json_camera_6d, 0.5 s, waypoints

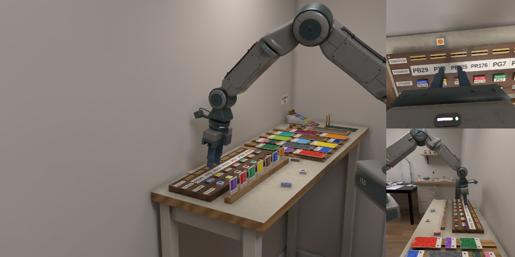R 68 112 1381, -11 93 34, 57 -22 79, 32. Base. Camera 491, -2 -97 -25
{"arm": {"position": [0.068, 0.112, 1.381], "rotation": [-0.813, -0.283, 0.509, 0.572, -0.221, 0.790], "gripper": 0.032}, "base": [0.000, 0.000, 0.000]}

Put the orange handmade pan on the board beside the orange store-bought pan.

{"arm": {"position": [-0.004, 0.123, 1.408], "rotation": [-0.777, -0.443, 0.447, 0.577, -0.219, 0.787], "gripper": 0.032}, "base": [0.000, 0.000, 0.000]}
